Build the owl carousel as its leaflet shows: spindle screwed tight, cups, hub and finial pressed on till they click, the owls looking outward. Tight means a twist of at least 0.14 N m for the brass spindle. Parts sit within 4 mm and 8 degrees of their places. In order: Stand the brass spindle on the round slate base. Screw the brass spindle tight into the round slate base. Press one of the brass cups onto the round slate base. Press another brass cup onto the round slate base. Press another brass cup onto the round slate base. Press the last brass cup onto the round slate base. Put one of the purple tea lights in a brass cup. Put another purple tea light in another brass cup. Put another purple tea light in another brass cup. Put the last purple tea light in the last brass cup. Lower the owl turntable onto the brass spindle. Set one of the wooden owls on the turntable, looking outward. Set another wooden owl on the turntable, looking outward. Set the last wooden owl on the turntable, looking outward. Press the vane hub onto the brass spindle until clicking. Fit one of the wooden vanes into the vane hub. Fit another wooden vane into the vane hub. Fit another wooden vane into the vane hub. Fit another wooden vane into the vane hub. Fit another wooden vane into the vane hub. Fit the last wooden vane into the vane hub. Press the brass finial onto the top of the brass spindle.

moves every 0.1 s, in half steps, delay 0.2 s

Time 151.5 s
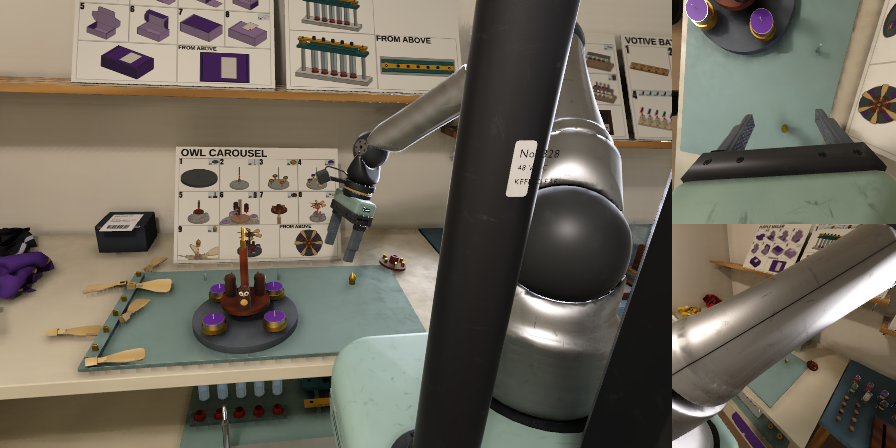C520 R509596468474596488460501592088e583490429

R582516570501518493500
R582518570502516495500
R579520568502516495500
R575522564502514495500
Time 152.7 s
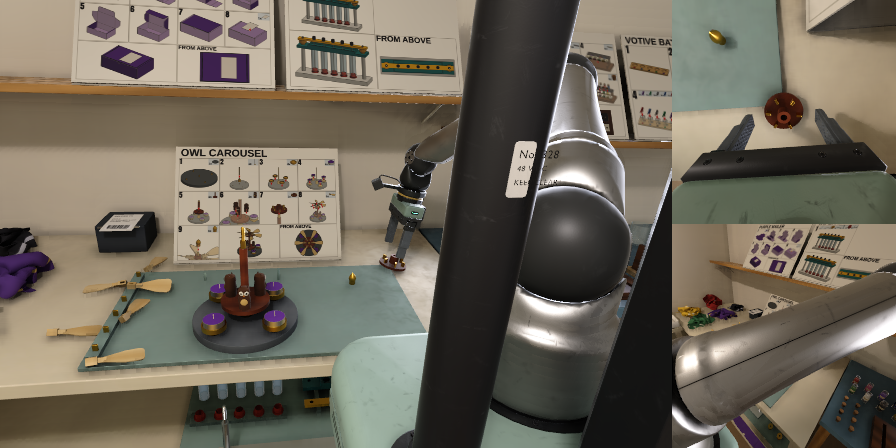C520 R543607497481598495483501599088e593503432

R499550498
R499544498
R500526500
R500508500
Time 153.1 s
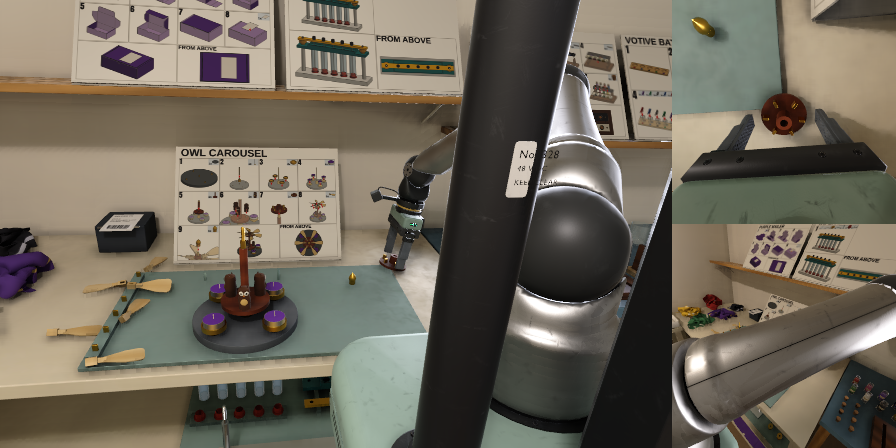C520 R543615496481598495484502599088e592507434

hold
hold
R500500500500500500476
hold
hold
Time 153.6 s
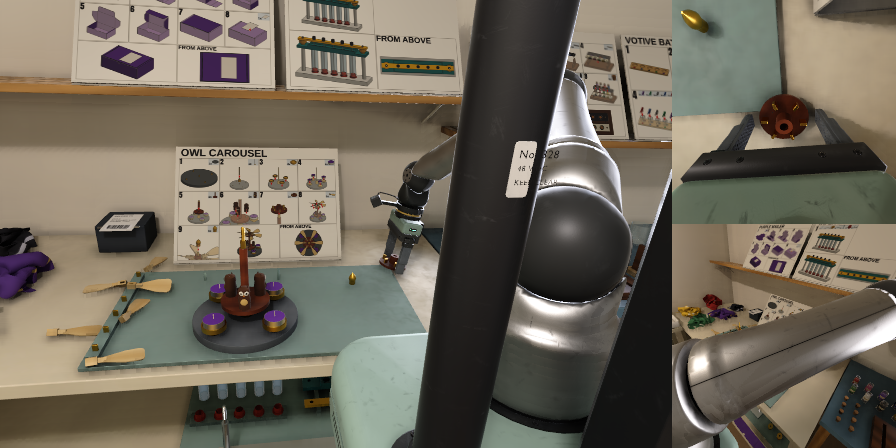C520 R543618496481598495483502599088e592509435

hold
hold
R500500500500500500495
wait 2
R500476500
R500458500
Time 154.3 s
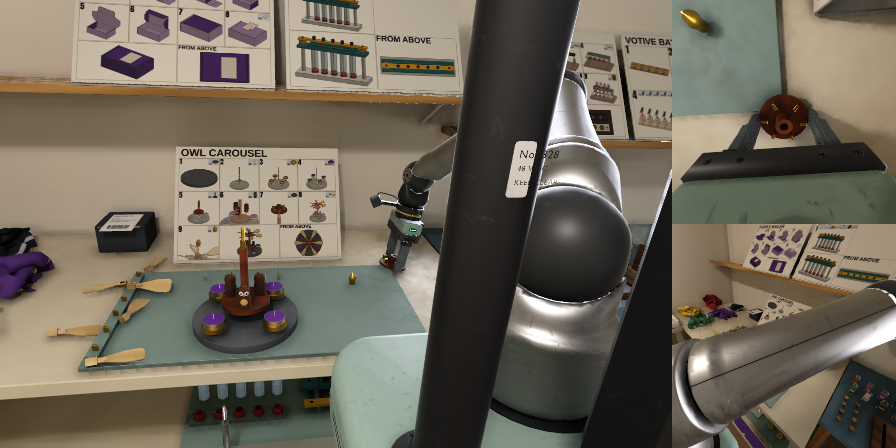C520 R543618496481598495483502599068e592509435

R500468500
R500490500
hold
hold
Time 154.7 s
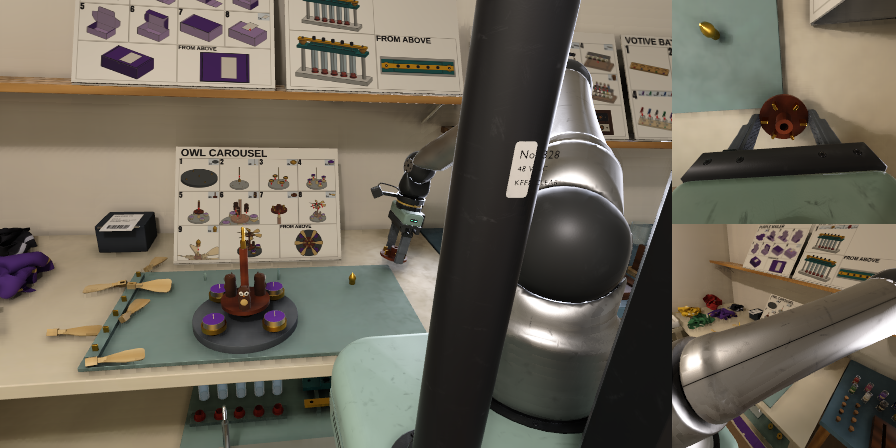C520 R543612496481598495483502599068e592505434

R486488488500502500500
R469474474
R452458459501504497500
R440450452500506496500
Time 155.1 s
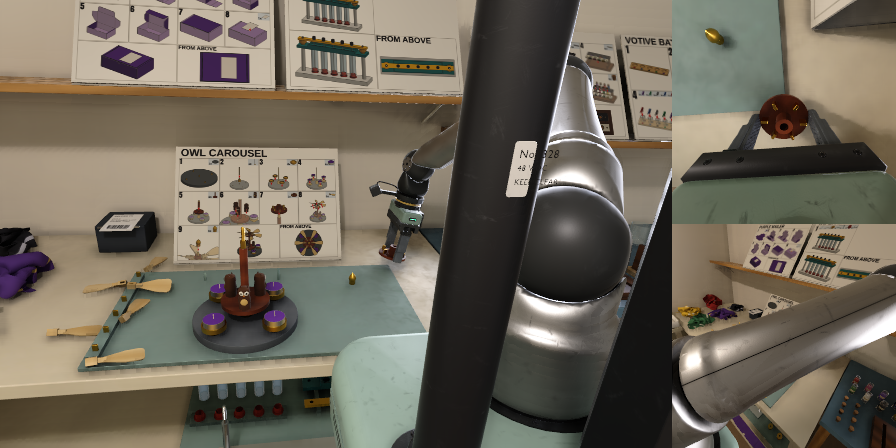C520 R541610494481598495484502599068e592503433

R436444447500508496500
R436444447500508496500e467440475
R437444444498508496500
R435444445498510496500
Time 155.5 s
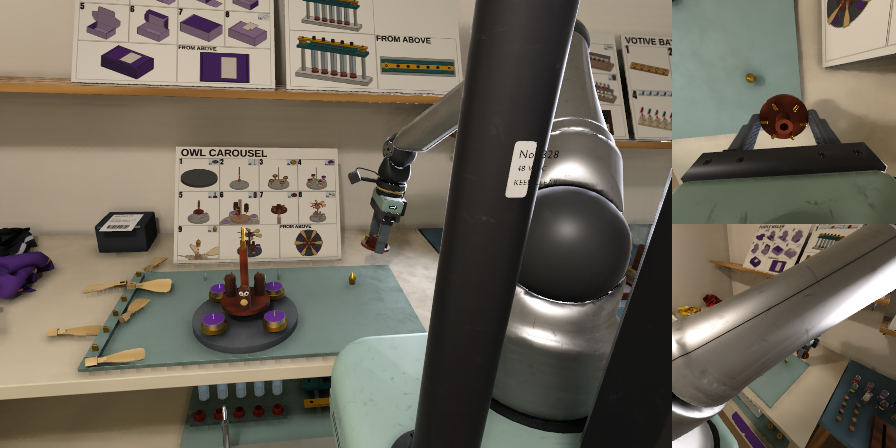C520 R528599484484599497489501599068e585490429

R435444445500510496500
R435444445500510496500
R436444447500510496500
R435444445499510494500
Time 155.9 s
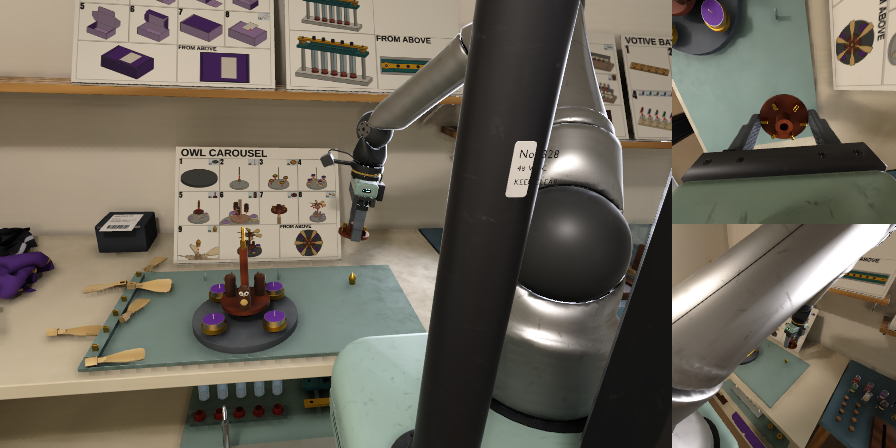C520 R514586472487599499497501600068e576477422

R433448446499510494500
R431452445500510496500
R429458445500510496500
R425464445499510494500
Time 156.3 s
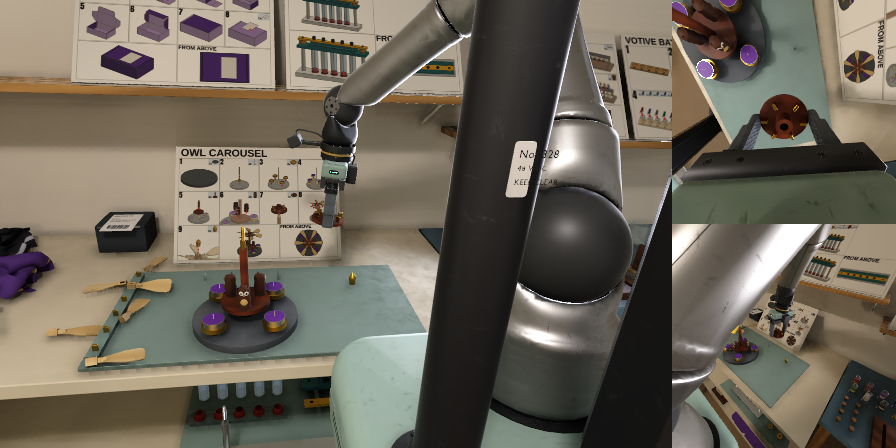C520 R499574460491600500505501600068e565467414

R420472445499510494500
R418478446500510496500e450496489
R416484446500508496500
R417490448500508496500
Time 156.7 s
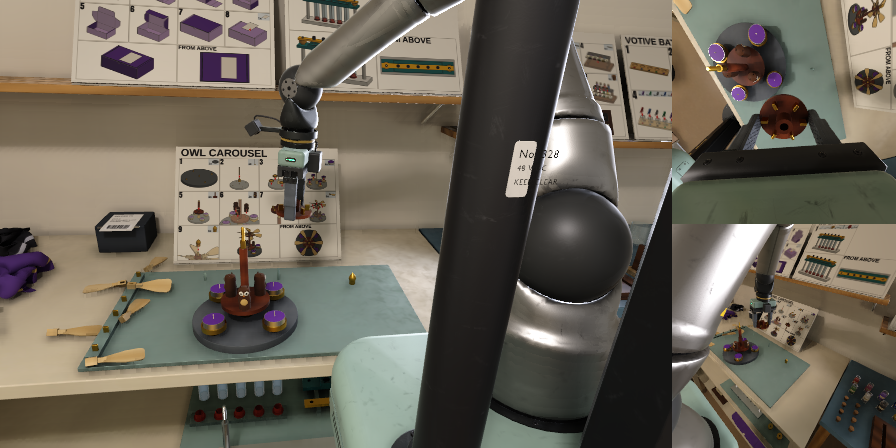C520 R482567447496600500513500599068e553462408

R415496449499508498500
R417500453499506498500
R432504462499504498500
R449502472501504497500
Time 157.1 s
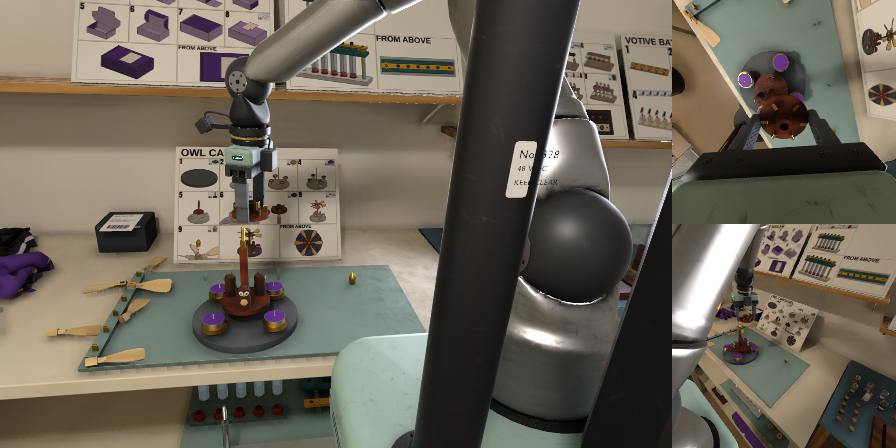C520 R463565436498600500519500598068e540463407

R476500484
R491500495
hold
hold
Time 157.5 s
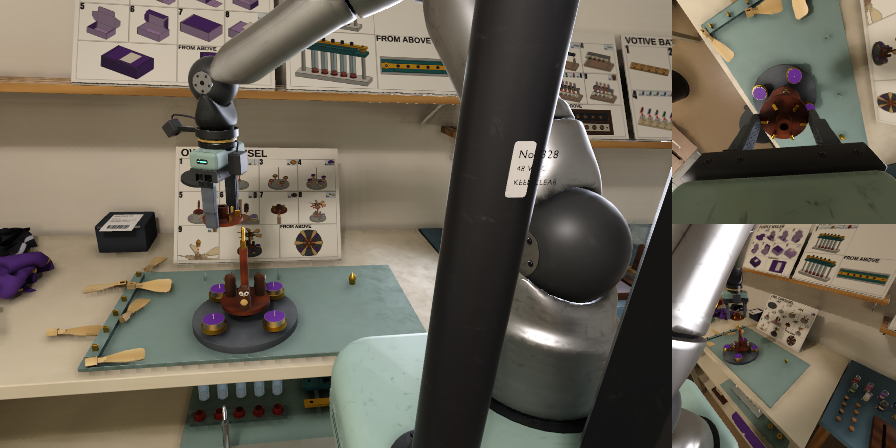C520 R454565430500600501521499598068e531466407

hold
R514502498
R530502494
R538502492
R536508493
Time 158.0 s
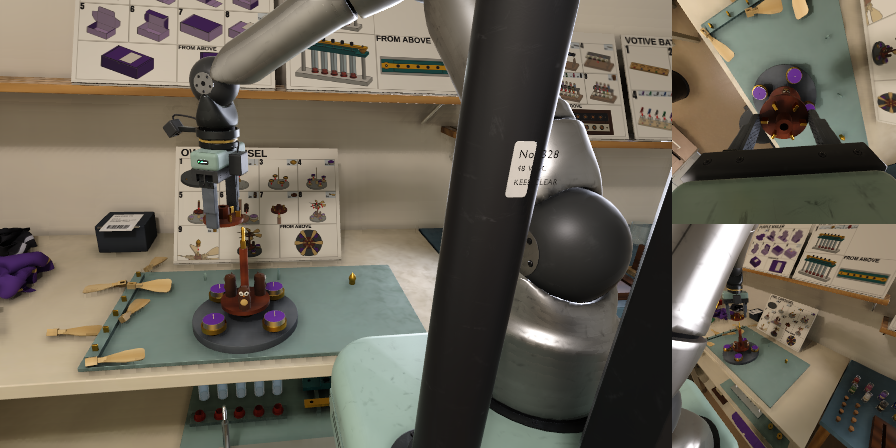C520 R455566430500600501521499598068e532465406

R524518494
R512528497
R504534500e498514516
R502532499
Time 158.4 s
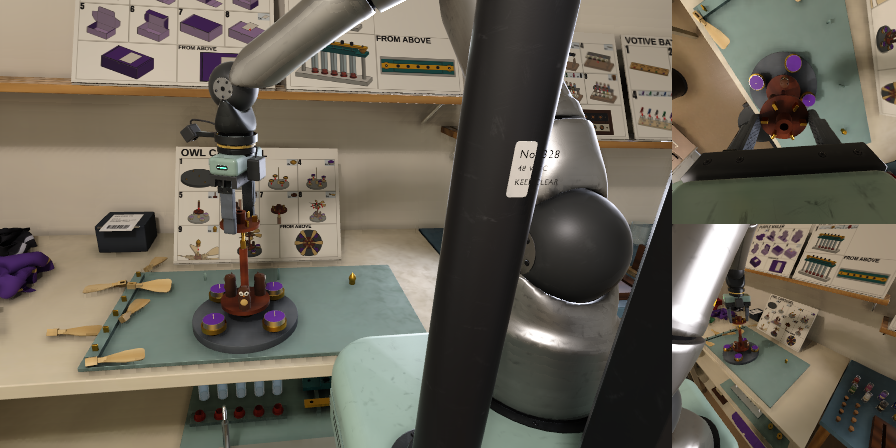C520 R462568429500600501521499598068e536463405

R502518499
hold
hold
hold
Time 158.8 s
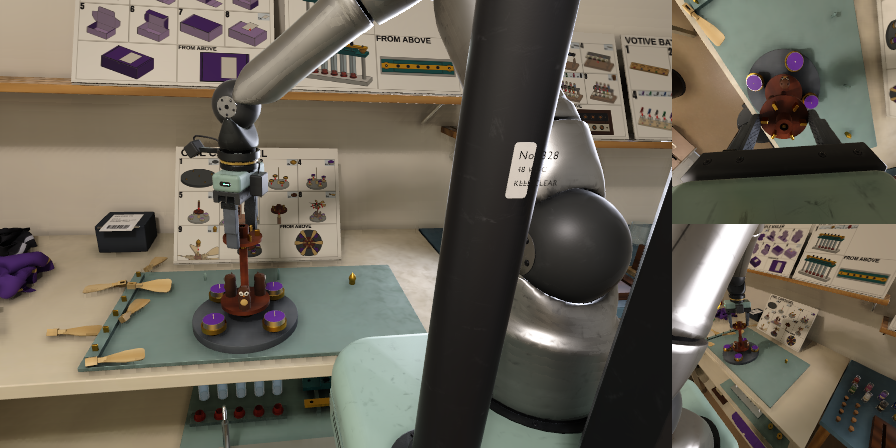C520 R463574429500600501521499598068e535465407

R498504501
R498506501
R499504503
hold
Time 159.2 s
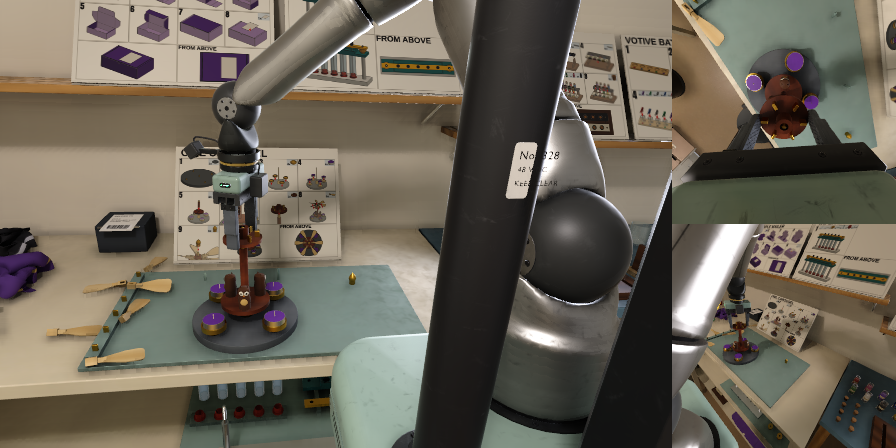C520 R463574429500600501521499598068e535465407

hold
R501504502
hold
R500506500
hold
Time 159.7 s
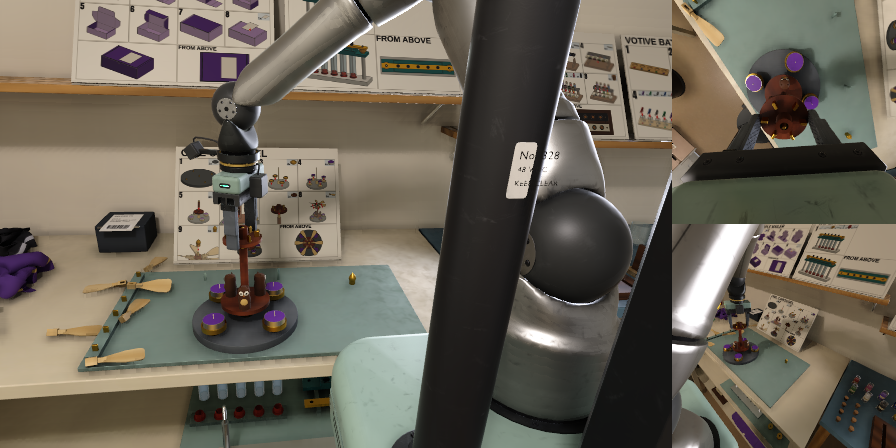C520 R463574429500600501521499598068e535465408

hold
R502504499
R502502499
hold
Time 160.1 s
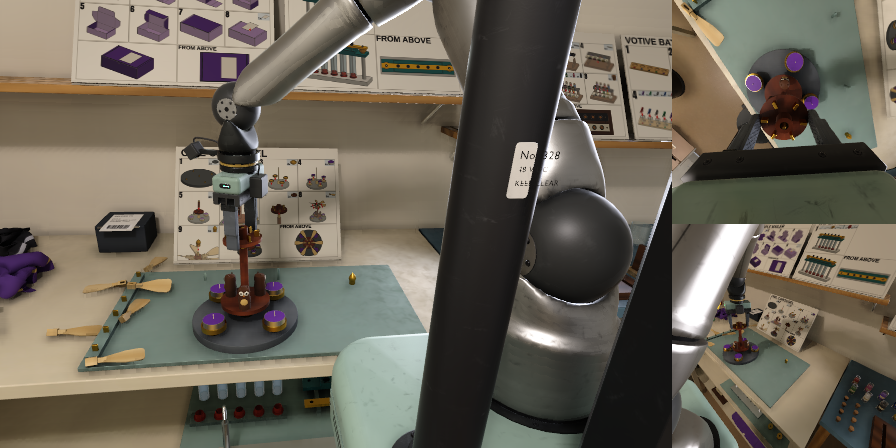C520 R463574429500600501521499598068e535465407

R503502501
R501502502
hold
hold
R498502501
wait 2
R498502501
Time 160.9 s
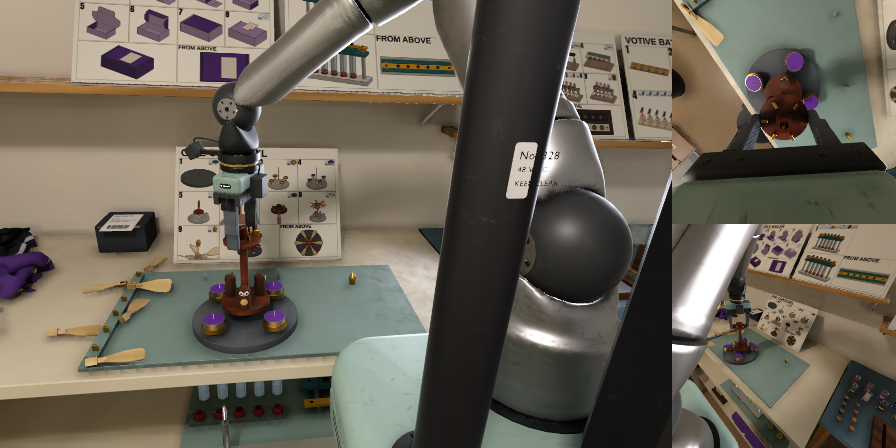C520 R463574429500600501521499598068e535465407

R497502499
hold
R499502498
hold
hold
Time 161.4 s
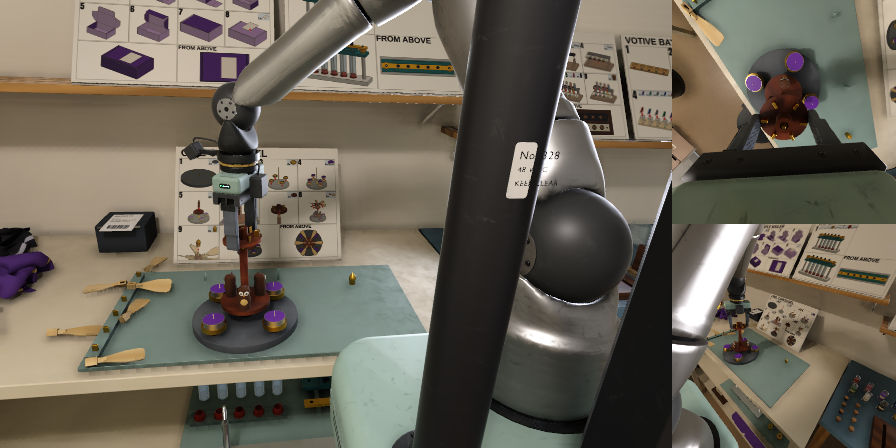C520 R463574429500600501521499598068e535465407

R502502499
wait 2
R503502501
R501504502
hold
R498504501
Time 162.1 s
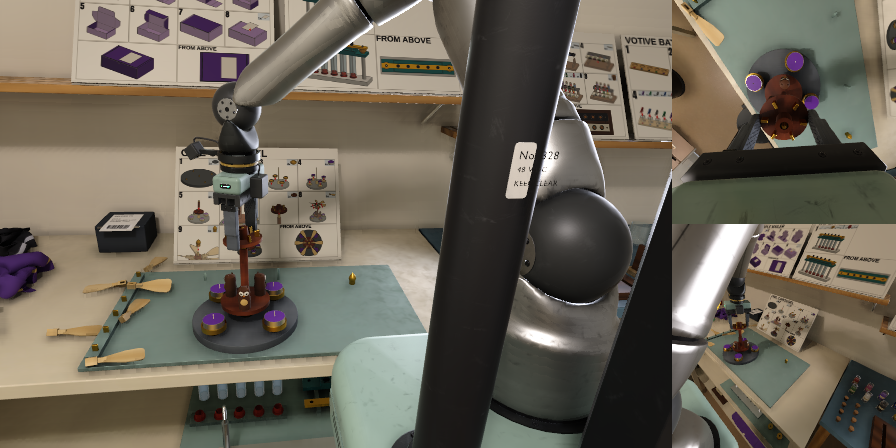C520 R463574429500600501521499598068e535465407

hold
hold
R500508500500498500500
R500516500500496500500
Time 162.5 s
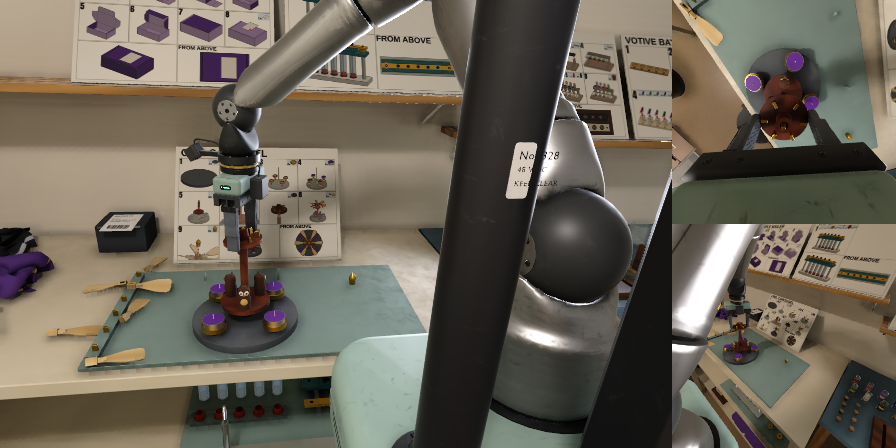C520 R463575429500600501521499598068e535466408

R500518500
R500514500
R500510500
hold
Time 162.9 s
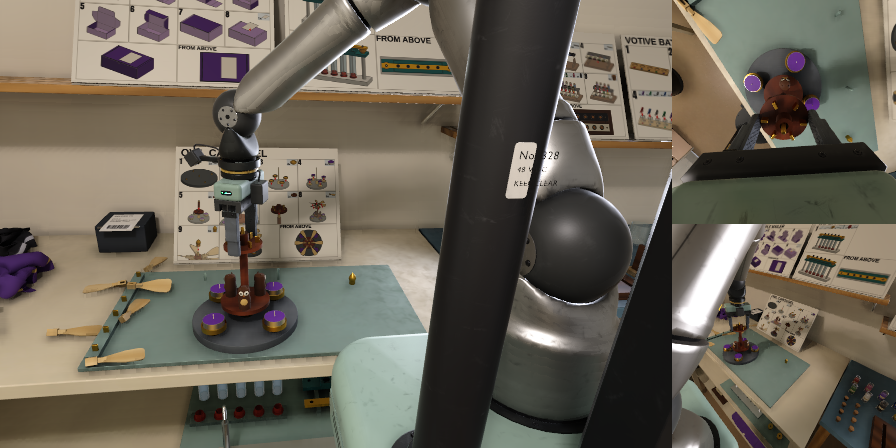C520 R463578429500600501519499598068e534467409

hold
R500504500
R500500500
R500494500
R500492500
R500492500
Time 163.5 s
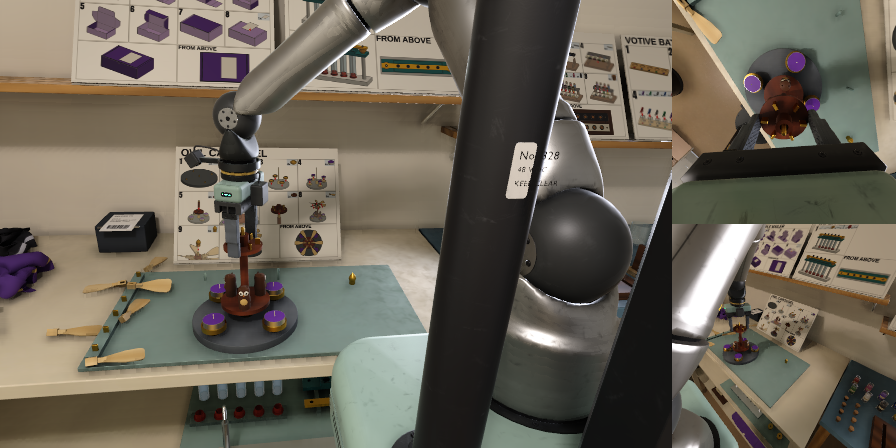C520 R463578429500600501519499598067e534467409

hold
hold
hold
R500504500
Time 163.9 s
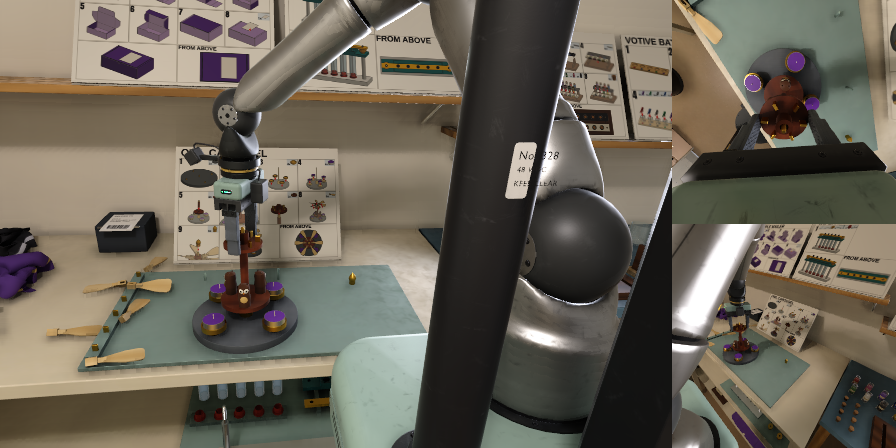C520 R463577429500600501519499598067e534466408

R500508500
hold
R500502500
hold
hold
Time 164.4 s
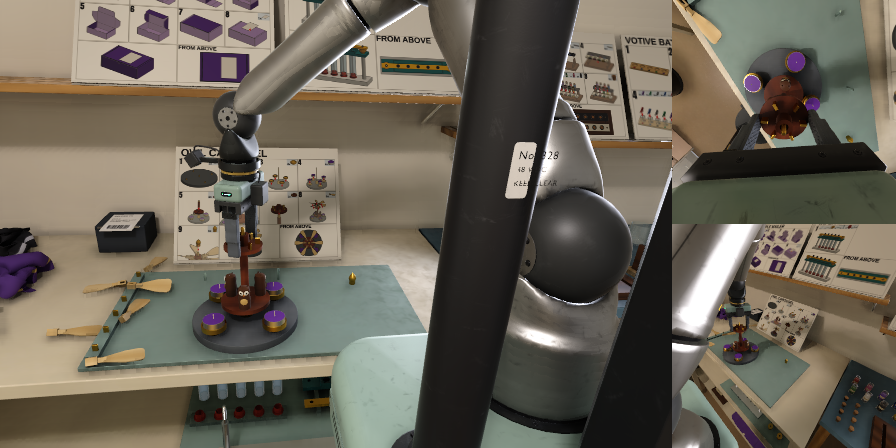C520 R463578429500600501519499598067e534467409

R500500500500500500514
R500500500500500500512
hold
hold
hold
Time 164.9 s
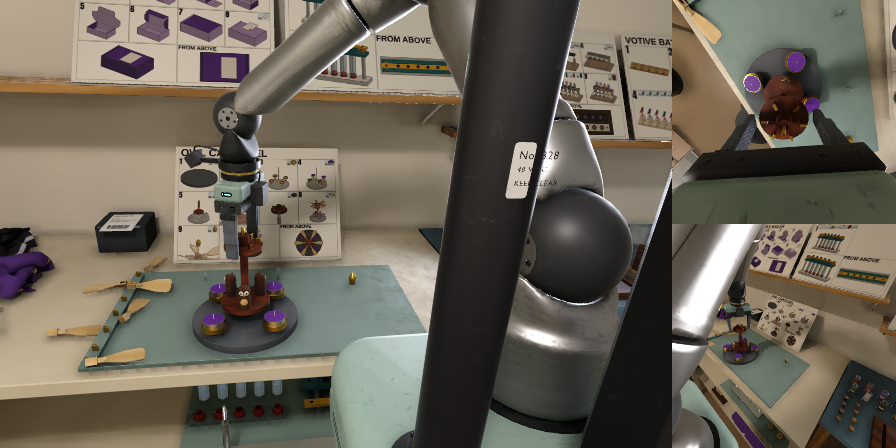C520 R463578429500600501519499598080e534467409

hold
R500474500
R496450502500498500500
R478450509498486496500
R454468520499472492460
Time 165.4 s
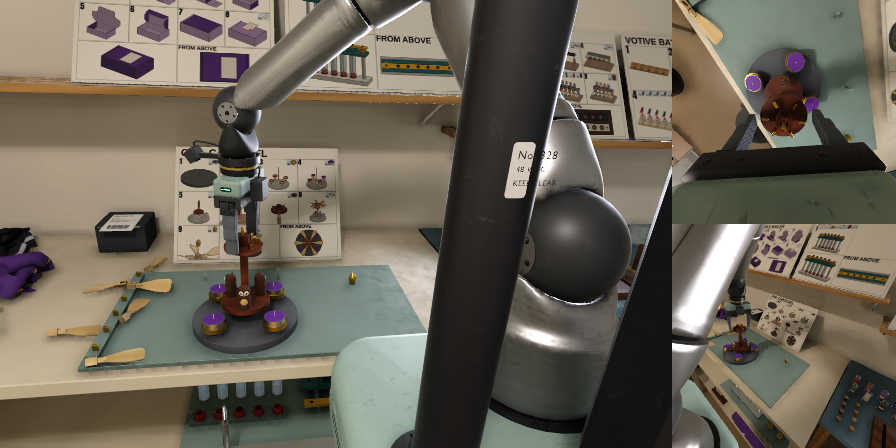C520 R463574429500600501519499598079e534466408

R431504532500454485460
R422536542501438482460
R421552553504430479486
R425552558508424477500
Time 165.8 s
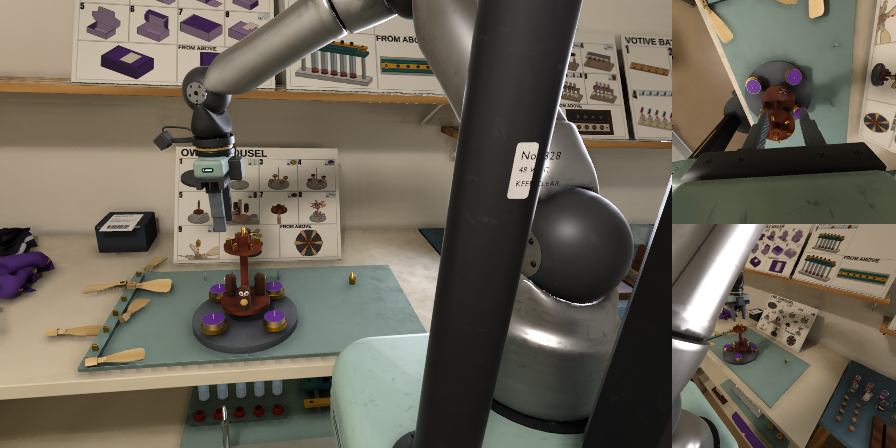C520 R451570434508600501492499600036e528471411

R427548559513420479500
R429548563516420482500
R432546564519420483500
R430546565521420487500e446568490
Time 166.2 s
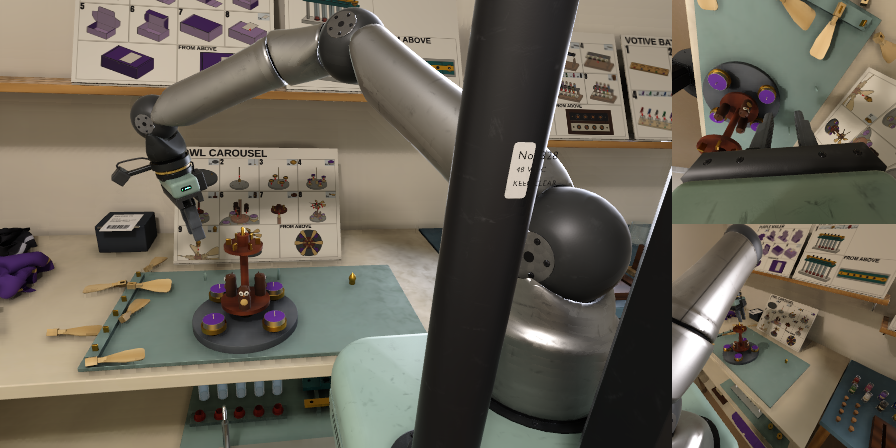C520 R435581447520597515438500579029e508492416

R426546566524420490500e456564493
R424544567525420493500
R418546568524420496500
R414548569526422500500
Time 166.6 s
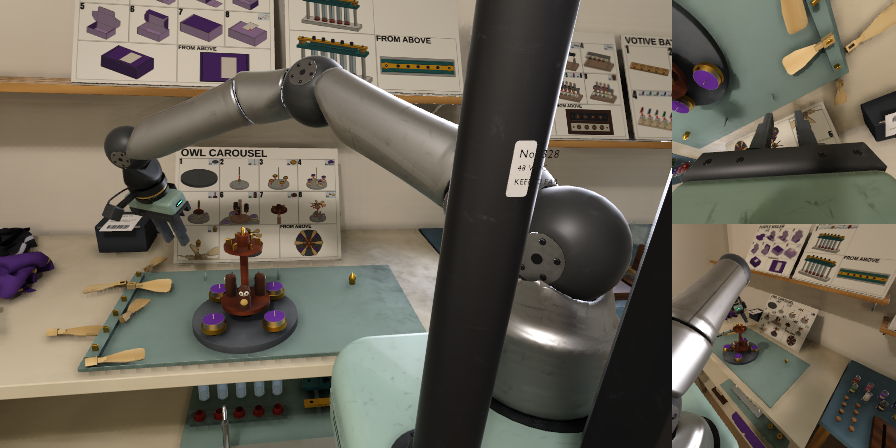C520 R419591461513591540405500530029e495508414

R413552567523428503500
R419552560520436507500
R439548546516454506500
R462540527509472505500
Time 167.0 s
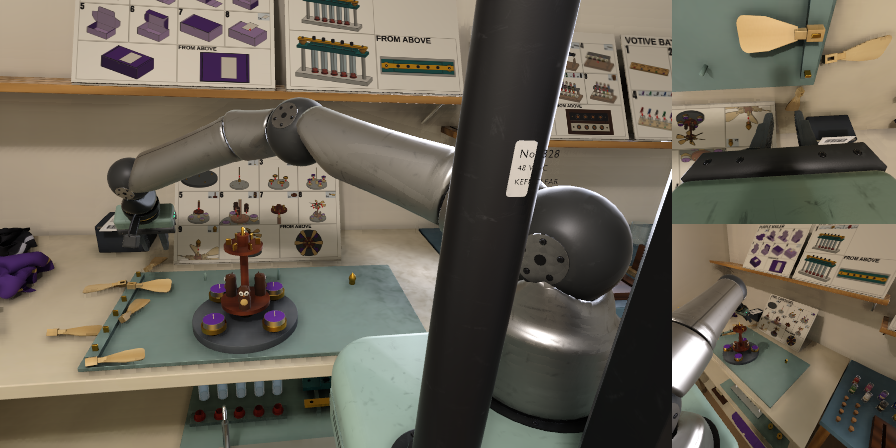C520 R401602476486583554403501475029e490522413

R479524511504484505500
hold
hold
hold
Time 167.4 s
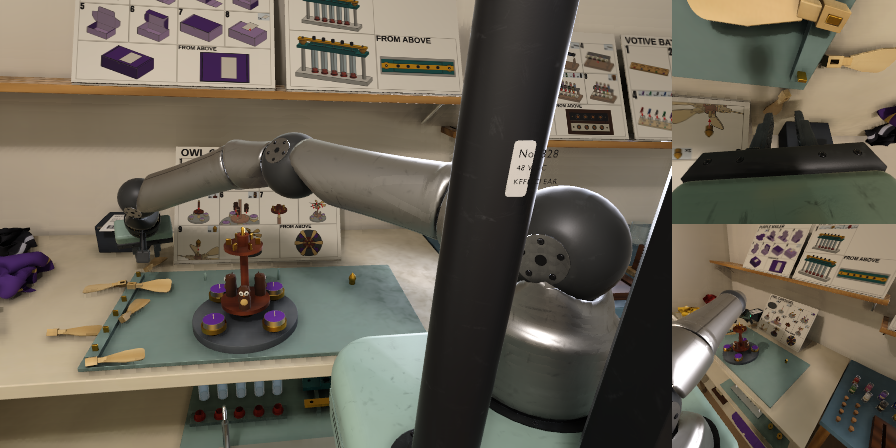C520 R394609481474579555410500457029e488535412

R496510502499496498500
R496518502497492499500
R496530500497492499500
R498534501
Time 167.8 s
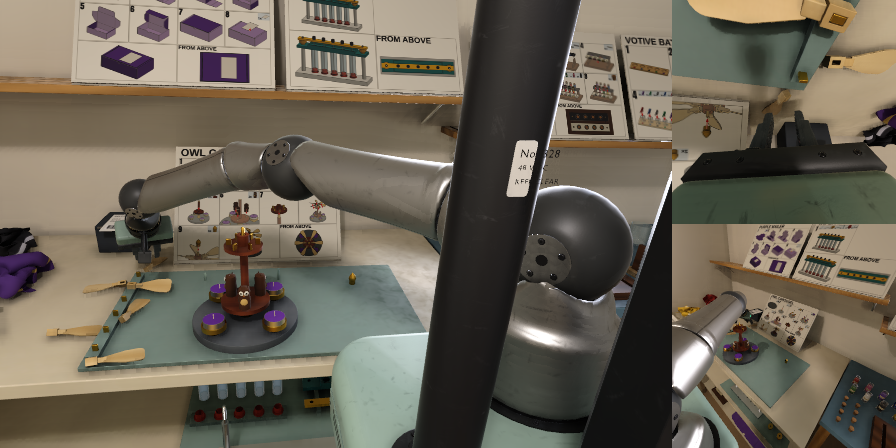C520 R394611481473579554411500455029e488536412

R497530499
R500520500
R503510501
R506506499497500499500
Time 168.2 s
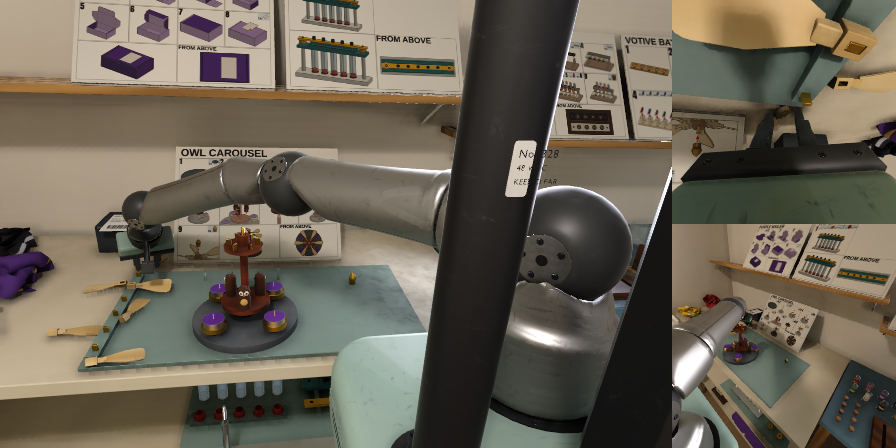C520 R393617481472580553412500453029e487542411

R512500503495500498500
R519500503491500495500
R525500502489500494500
R526500504489500494493
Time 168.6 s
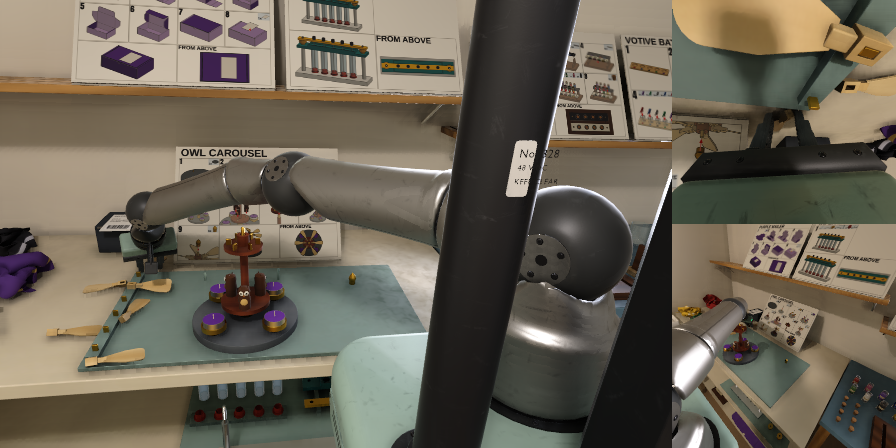C520 R395618481473582551412500453029e488542412

R526500504489500494500
R524502501490500496500
R520500500492500497500
R514500503494500496500
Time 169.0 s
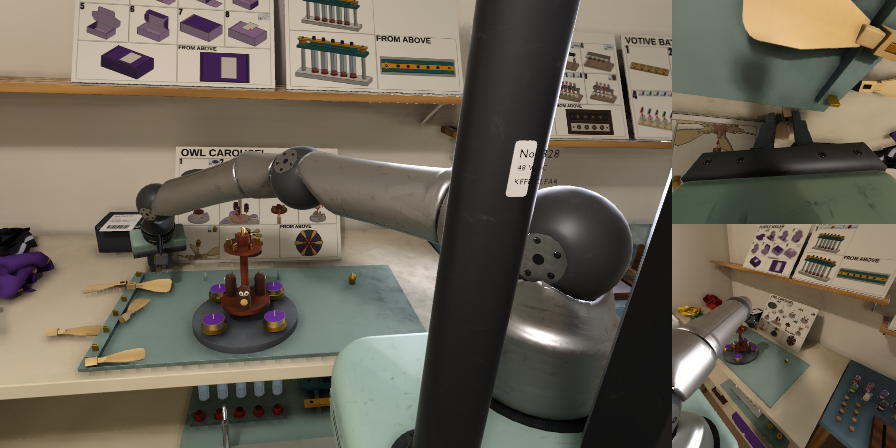C520 R401618482476587544412500453022e490540415

hold
hold
hold
hold
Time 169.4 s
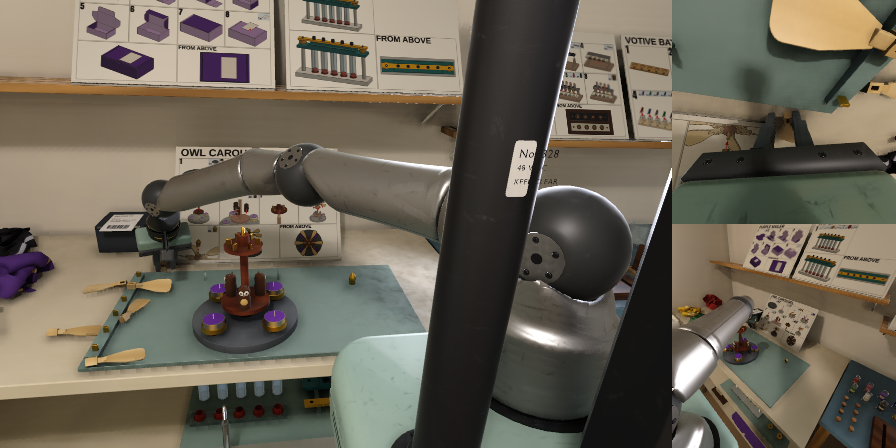C520 R403618482478589540412500453022e492540417

hold
R496500502
R493500505
hold
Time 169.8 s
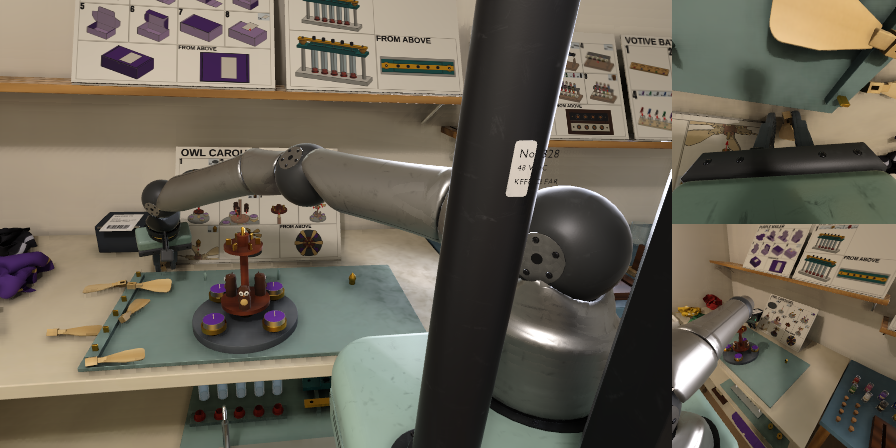C520 R403618482478589541412500453022e492540417

hold
hold
hold
R500500500500500500485
hold
